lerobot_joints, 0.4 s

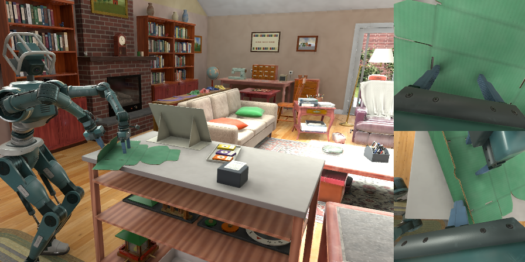R joints 109 27 -127 117 67 -43 14, 439 -51 67, 35 26 -90, 94 -10 33, 0. L joints 97 11 -124 71 104 -59 57, 547 65 15, 9 0 -100, 1 -100 0, 90. Torso joints 355. Base. Camera 1056 -1677 608, -4 97 -26, 100 4 2
{"right_j1.pos": 109.1, "right_j2.pos": 27.0, "right_j3.pos": -126.9, "right_j4.pos": 117.2, "right_j5.pos": 66.7, "right_j6.pos": -43.2, "right_j7.pos": 14.3, "right_grip.pos": 0, "left_j1.pos": 96.6, "left_j2.pos": 10.5, "left_j3.pos": -123.6, "left_j4.pos": 70.7, "left_j5.pos": 103.9, "left_j6.pos": -59.4, "left_j7.pos": 56.6, "left_grip.pos": 81, "t1.pos": 355.3, "forward.pos": 0.0, "left.pos": 0.0, "turn_left.pos": 0.0}

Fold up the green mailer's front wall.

{"right_j1.pos": 105.1, "right_j2.pos": 27.5, "right_j3.pos": -124.4, "right_j4.pos": 108.2, "right_j5.pos": 77.9, "right_j6.pos": -41.9, "right_j7.pos": -0.9, "right_grip.pos": 0, "left_j1.pos": 94.2, "left_j2.pos": 9.7, "left_j3.pos": -124.7, "left_j4.pos": 69.2, "left_j5.pos": 103.1, "left_j6.pos": -58.1, "left_j7.pos": 55.9, "left_grip.pos": 82, "t1.pos": 354.9, "forward.pos": -0.3, "left.pos": -0.1, "turn_left.pos": 0.0}
